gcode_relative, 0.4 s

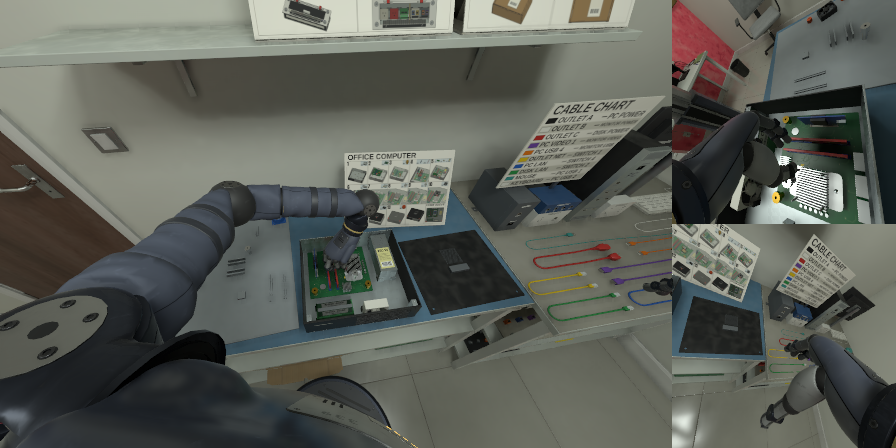R 410 -411 374, 0 0 -100, 100 0 0, 96, tips 15 -12 123, 21 106 124, 4 106 125, -13 107 122, -28 104 102. L 471 158 117, 13 -6 -99, 89 -44 14, 30, tips 15 -24 124, 24 -69 126, 7 -70 125, -10 -40 66, -21 -39 60. Base. Camera 122 28 727, 60 24 -76, 37 -93 0

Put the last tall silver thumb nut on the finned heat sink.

T1 G91 G1 X0.7 Y0.8 Z-0.2
T2 G91 G1 X-8.6 Y86.7 Z8.7 A0.6 B1.6 C31.8 S30.4
